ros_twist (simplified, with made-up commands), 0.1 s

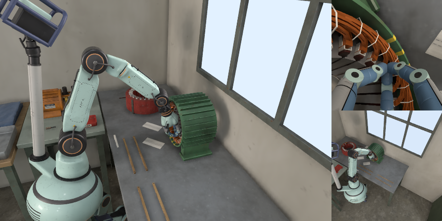R 398 -273 79, 30 -19 -93, 9 98 -17, 0, tips 0 -7 147, 6 4 147, -6 4 148. Base. Camera -467 -828 810, 70 51 -50, 60 -80 2

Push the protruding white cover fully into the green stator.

twist: {linear: {x: 0.023, y: -0.014, z: 0.005}, angular: {x: 0.00, y: 0.00, z: 0.00}}
gripper: {position: 0.000}
thumb: {thumb_x: 0.000, thumb_y: 0.000, thumb_z: 0.000}
index: {index_x: 0.000, index_y: 0.000, index_z: 0.000}
middle: {middle_x: 0.000, middle_y: 0.000, middle_z: 0.000}
cmd_vel: {linear: {x: 0.000, y: 0.000}, angular: {z: 0.00}}
